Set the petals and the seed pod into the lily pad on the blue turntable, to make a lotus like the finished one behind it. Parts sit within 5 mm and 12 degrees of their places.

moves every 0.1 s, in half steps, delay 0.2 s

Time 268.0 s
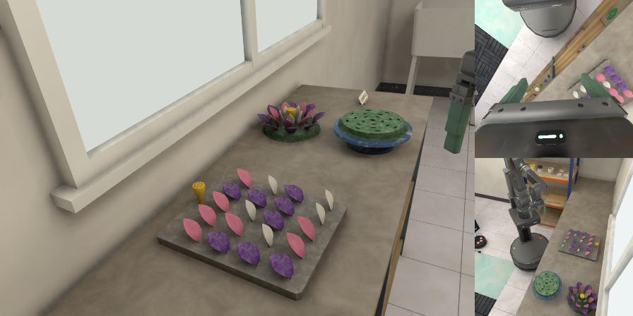C529 R582564367500600500404500471110e615464292

hold
B501499503
B503495512
B507489524
B511484535
B514480545
B517476555
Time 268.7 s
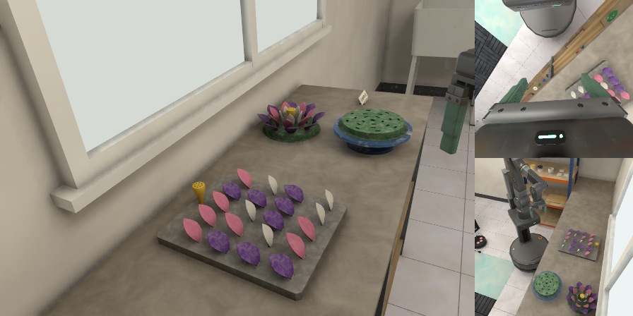C529 R580564367500600500406500467110e616464294

B520473563
B522470570
B523468574
B524467577
B525467578
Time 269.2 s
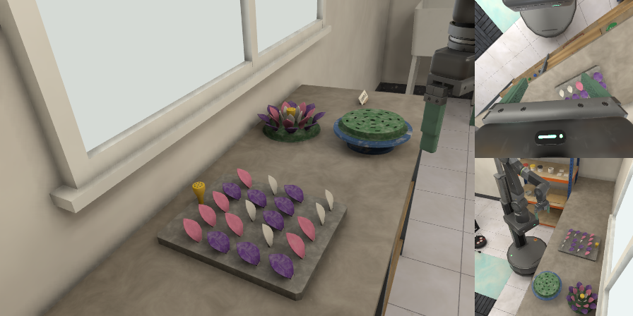C529 R571564372500600500416500446110e623464307

B525468578
B524469575
B522470570
B519472564
B517476556
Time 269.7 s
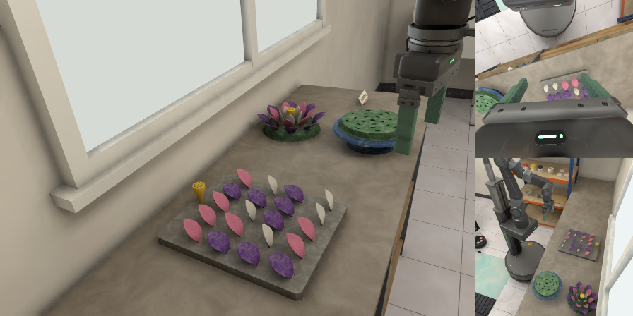C529 R560564375500600500435500424110e628464327

B514480547
B511484536
B507489525
B504494513
hold
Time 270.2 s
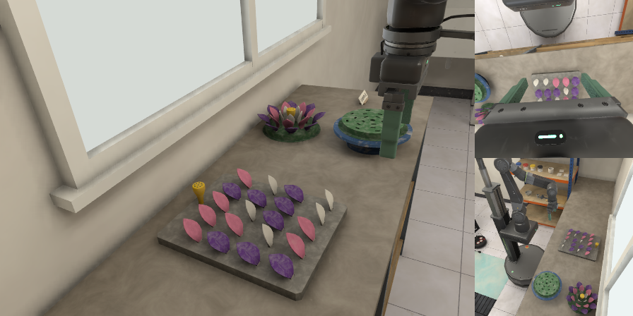C529 R552564375500600500449500414110e628464341

hold
hold
hold
hold
R493506514500500500460
R481516528500500500460
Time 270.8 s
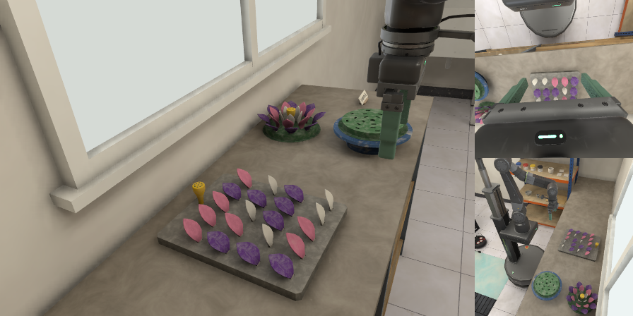C529 R552564374500600500451500413110e628464343

R464530554500500500460
R449540578
R438550594500502500460
R432554604500502500471
R430556606502502500500
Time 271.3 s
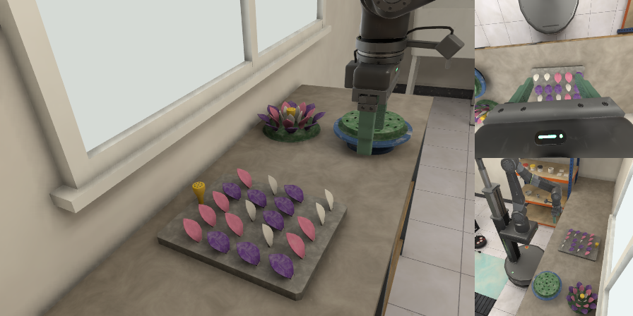C529 R545570385500600500451500413074e613464347

R432556606502502502500
R435562603502502502500
R439570598502502502500
R444582585
R455592568500502502500
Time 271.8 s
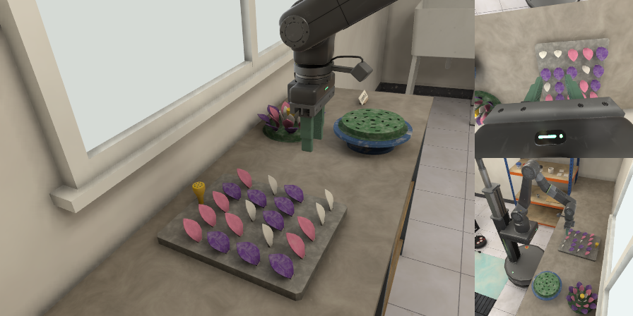C529 R526586413500600499449500414045e582472365

R472590543
R486578521502502502500
R495554507
R498532500
R500514498
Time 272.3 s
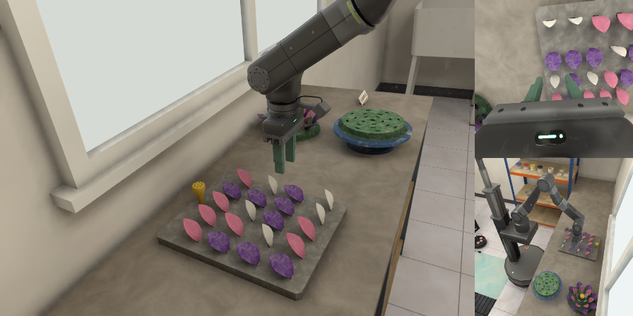C529 R516609429500600499447500415045e563487380

hold
hold
R502498500
hold
hold
R502498498
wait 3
R502498500
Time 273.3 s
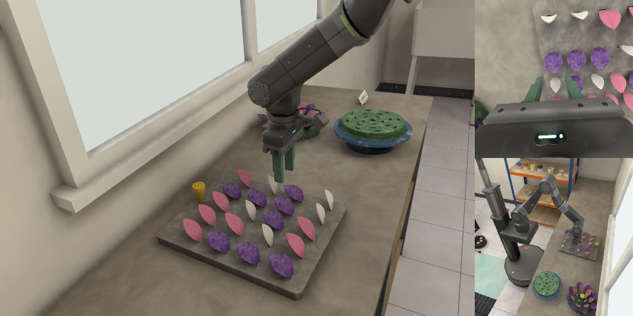C529 R516613429500600500447500415045e561489382

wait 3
R502510498
R502524498
R502542498
R505552495
R514540489
R521520485
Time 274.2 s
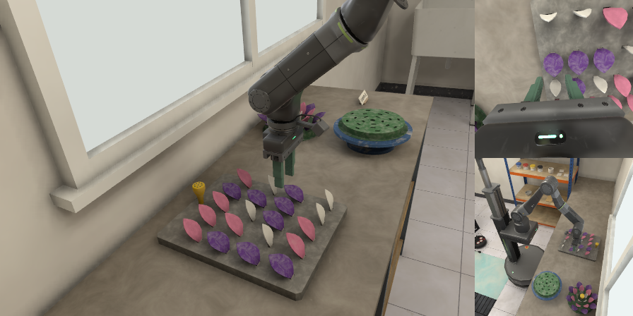C529 R516619429500600500447500415045e558492383

R523506485
R518502490
R514500491
R511500494
hold
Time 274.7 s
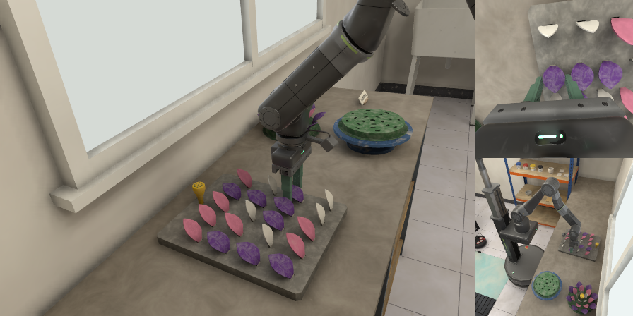C529 R520625426500600500447500415045e557493384

hold
R502498498
hold
hold
hold
R502498500500500500492
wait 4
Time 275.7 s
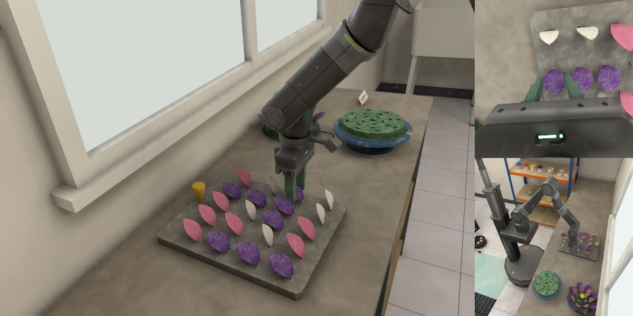C529 R522625426500600500447500415045e558492383

hold
R500492500
R500476500
R502446500500498500500
R504412499500496500500
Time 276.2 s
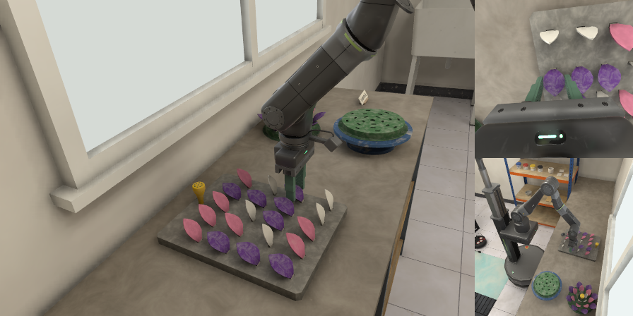C529 R521624426500600500447500415042e558492383

R516390509500480500500
R536386525500450502500
R561404547501428504500
R583434565501416504500
R597464574501408504500
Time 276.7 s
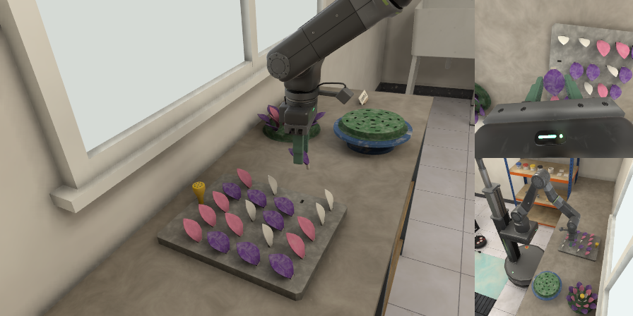C529 R527599430498600500471500404042e572480377

R602486577501406504500
R604496579499408504500
R606500578499408504500
R606500576498406502500
R606498576498406502500
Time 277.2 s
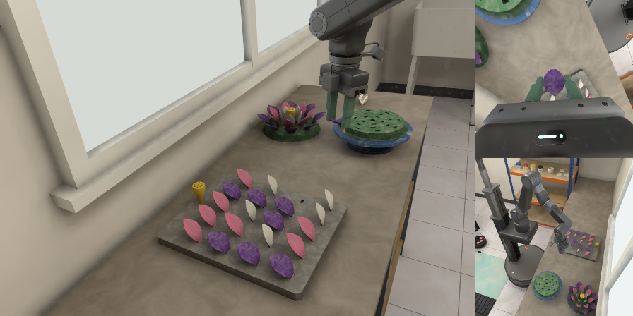C529 R553592450495600496552499414042e587477384

R604504577496410503500
R603512575496418501500
R583528558498440500500
R552548534500468500500
R523552514502486500500
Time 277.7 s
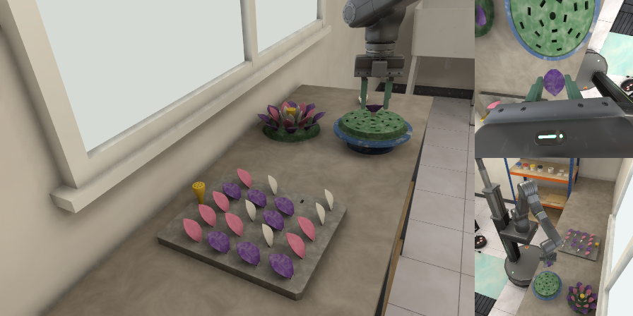C529 R581594471498599489597500478042e595482400

R507540503
R502522498
R500508498
hold
R500498498
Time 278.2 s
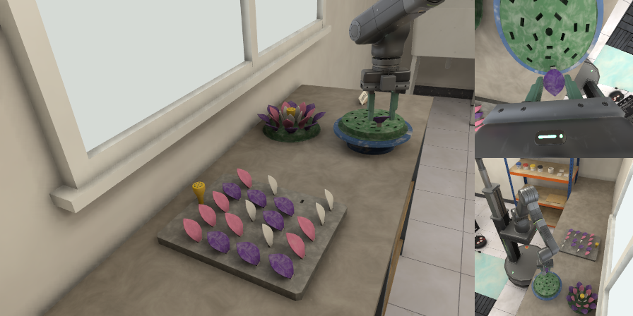C529 R586605475499599489599500488042e596488409

hold
hold
hold
R499498496
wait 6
R501500496
R499504494
R499506494
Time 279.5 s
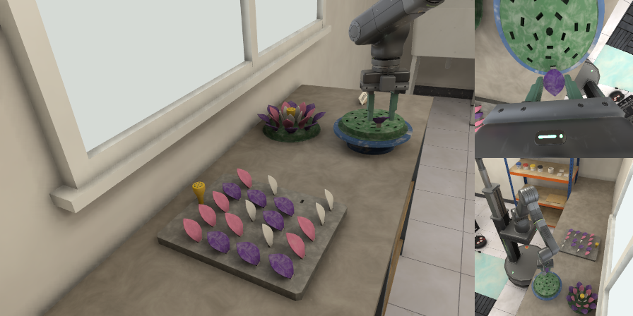C529 R585605475499599490599500487042e596488409

R499508496
R499510496
R499510496
R502510498
R502508498
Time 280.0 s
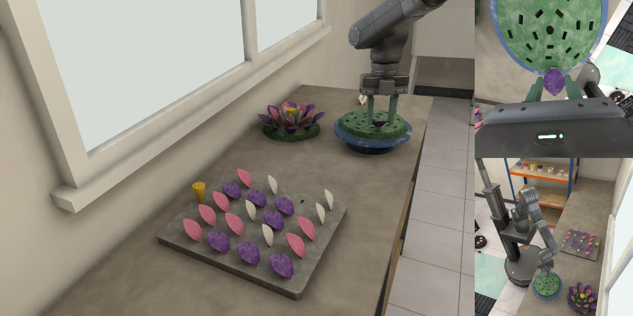C529 R585607474499599489599500487042e595489410

R502508498
R502506498
R502504498
hold
hold
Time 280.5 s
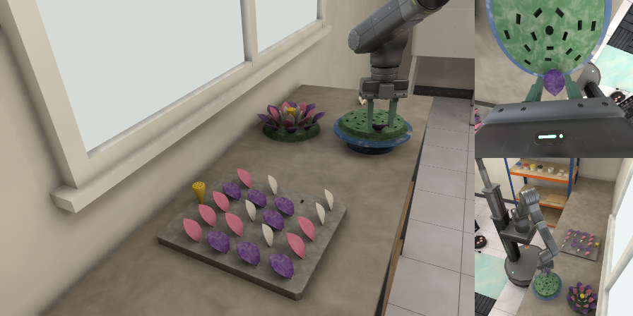C529 R585610474499599490599500487042e595490411

R499498496500500500510
R500498498500500500503
hold
R502486498
R499468496
R483446485500508500500
R461432467500518500500
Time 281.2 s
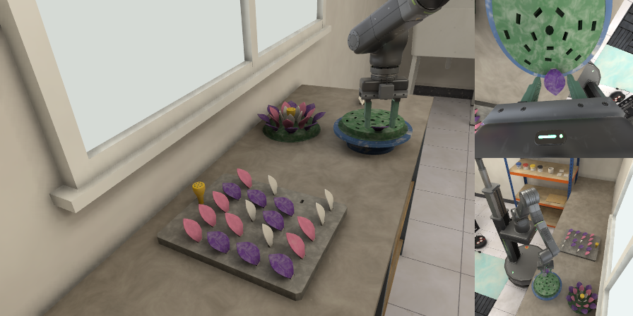C529 R585609474499599489599500487052e595490411

R432444447502540500500
R406470430504564499500
R392490422504580497500
R390496421504586497500
R392498420504586497500
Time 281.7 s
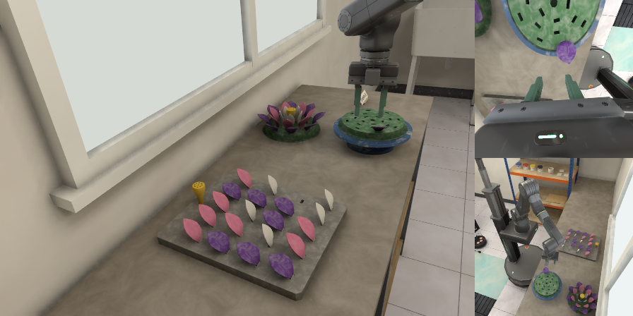C529 R571596464496600492591500459045e592481397

R393498418504586497500
R393498418502586498500
R393500418502588498500
R394502420499588496500
R394506420499586496500
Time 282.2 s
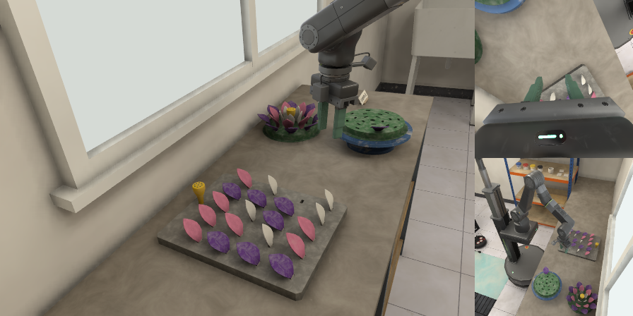C529 R541596442496600499535500406045e581478383

R401522424499582496500
R410540429500574498500
R434556448498554498500
R461564471498530500500
R485554489498512502500
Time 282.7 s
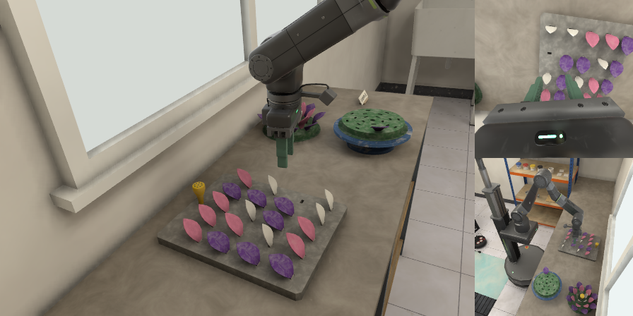C529 R514601422500600501460501408045e566482374

R499536494500504502500
R504516497
hold
hold
hold
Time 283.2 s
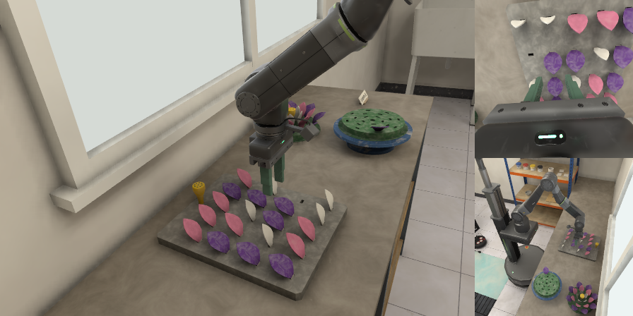C529 R508613417500600500447500415045e558488375

hold
R500498502
R503498504
R502500502
hold
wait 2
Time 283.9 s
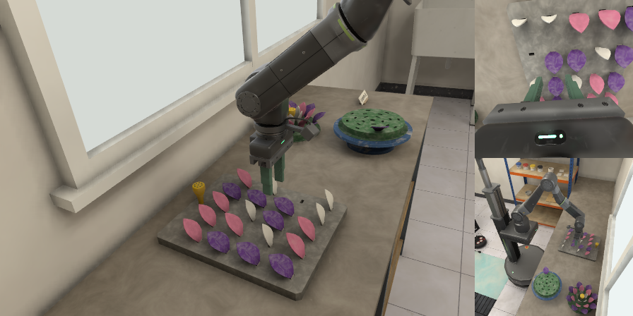C529 R508613418500600500447500415045e558488375

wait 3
R502510500
R502524500
R504542497
R507552494
R514540491
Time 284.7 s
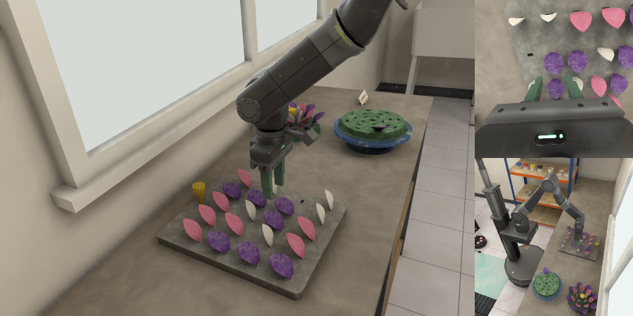C529 R508617418500600500447500415045e556490376

R523522485
R523506485
R518502488
R513500493
R511500494
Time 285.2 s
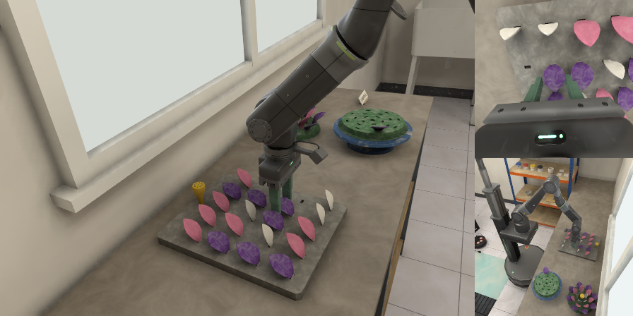C529 R513624415500600500447500415045e554492377

R507498496
hold
hold
R502500500500500500491
hold
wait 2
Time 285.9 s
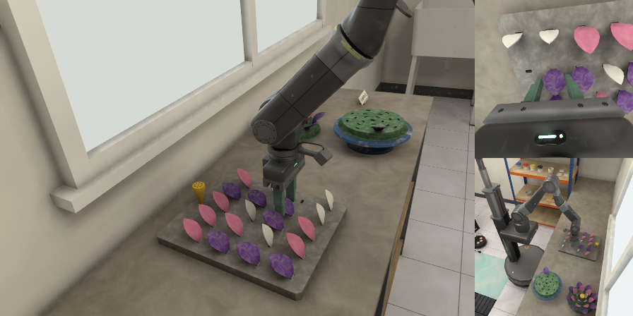C529 R514625414500600500447500415045e554492376

R502498498
hold
R502496500
R502484500
R502466500
R502436500
